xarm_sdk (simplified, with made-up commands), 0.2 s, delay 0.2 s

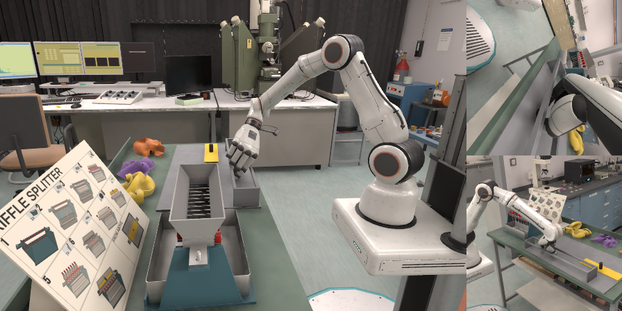R 504 -305 30, 49 1 -87, -2 100 1, 10, tips 21 44 177, 22 89 180, 9 62 105, -14 57 93, -31 55 84. Base. Camera 562 785 509, -4 -94 -35, -100 4 1
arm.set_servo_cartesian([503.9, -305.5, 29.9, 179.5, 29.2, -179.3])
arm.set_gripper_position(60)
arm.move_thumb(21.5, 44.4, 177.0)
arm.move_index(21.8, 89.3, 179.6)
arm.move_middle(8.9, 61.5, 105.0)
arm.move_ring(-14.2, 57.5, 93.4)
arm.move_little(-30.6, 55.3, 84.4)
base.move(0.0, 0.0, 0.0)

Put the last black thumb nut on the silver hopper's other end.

arm.set_servo_cartesian([503.8, -306.5, 28.1, 179.8, 29.2, -179.2])
arm.set_gripper_position(0)
arm.move_thumb(22.4, 56.9, 172.8)
arm.move_index(23.8, 73.6, 174.5)
arm.move_middle(8.9, 61.6, 100.0)
arm.move_ring(-14.2, 57.5, 89.4)
arm.move_little(-29.6, 56.4, 80.9)
base.move(-0.1, 0.0, 0.0)
